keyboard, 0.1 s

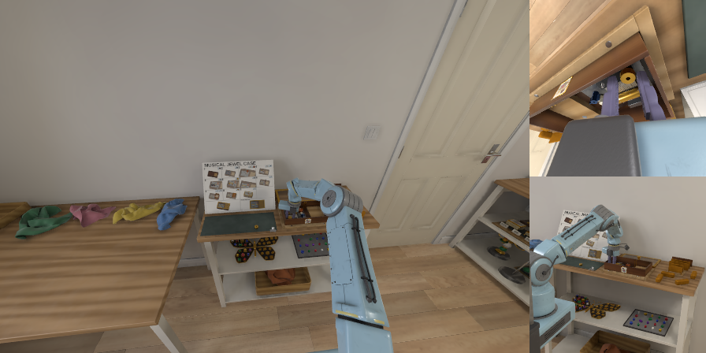R 153 690 712, 0 100 1, -97 0 26, 25. Base. Camera 1535, 0 52 85, 100 0 0

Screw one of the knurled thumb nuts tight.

> a2 f1 x25
